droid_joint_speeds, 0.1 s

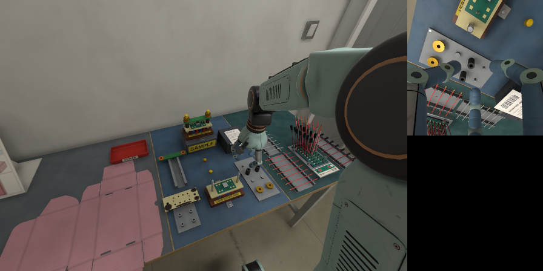R joints 17 4 110 4 55 -20, 387 -112 133, 1 1 -100, 100 1 1, 46, tips 0 -31 147, 27 16 147, -27 16 146. Torso joints 153. Base. Camera 61 181 611, 70 -26 -66, -34 -94 0

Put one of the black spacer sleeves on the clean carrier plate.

[0.14, 0.21, 0.00, 0.05, -0.20, -0.18, 0.73, 0.000, 0.025, -0.006, -0.016, -0.015, 0.000, 0.020, -0.015, 0.000, 0.000, 0.000, 0.000, 0.00]
